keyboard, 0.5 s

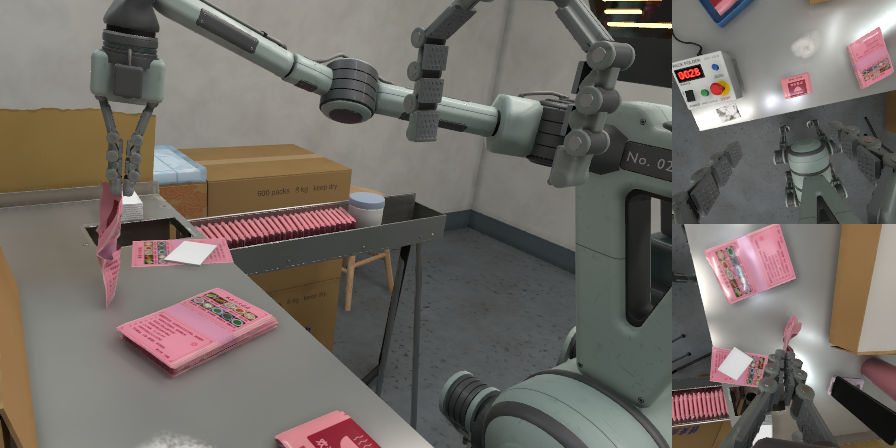R -264 213 686, -9 100 -3, -94 -9 -33, 2. L 110 76 366, 0 100 0, -56 0 83, 116. Camera 1121, 3 34 94, 100 -9 0

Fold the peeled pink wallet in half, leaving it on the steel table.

R> a9 f11 s11 k3 e2 j9 x1
